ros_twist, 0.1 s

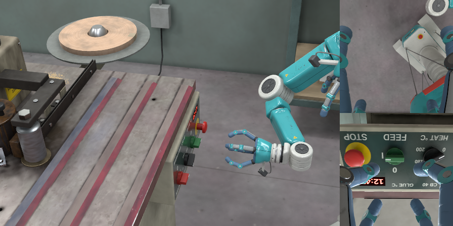R 527 -318 657, 71 -70 0, 50 51 70, 59, tips 0 -36 123, 37 0 123, 0 36 124, -36 0 123. L 419 -7 962, 0 0 -100, 0 -100 0, 126, tips 0 73 123, 73 0 123, 0 -73 123, -73 0 123. Camera 1239 634 1641, -38 -72 -58, -87 50 -5

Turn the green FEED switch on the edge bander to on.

right_twist: {linear: {x: -0.010, y: 0.003, z: 0.015}, angular: {x: 0.00, y: 0.00, z: 0.00}}
right_gripper: {position: 0.059}
right_thumb: {thumb_x: 0.000, thumb_y: 0.000, thumb_z: 0.000}
right_index: {index_x: 0.000, index_y: 0.000, index_z: 0.000}
right_middle: {middle_x: 0.000, middle_y: 0.000, middle_z: 0.000}
right_ring: {ring_x: 0.000, ring_y: 0.000, ring_z: 0.000}
left_twist: {linear: {x: 0.000, y: 0.000, z: 0.000}, angular: {x: 0.00, y: 0.00, z: 0.00}}
left_gripper: {position: 0.126}
left_thumb: {thumb_x: 0.000, thumb_y: 0.000, thumb_z: 0.000}
left_index: {index_x: 0.000, index_y: 0.000, index_z: 0.000}
left_middle: {middle_x: 0.000, middle_y: 0.000, middle_z: 0.000}
left_ring: {ring_x: 0.000, ring_y: 0.000, ring_z: 0.000}
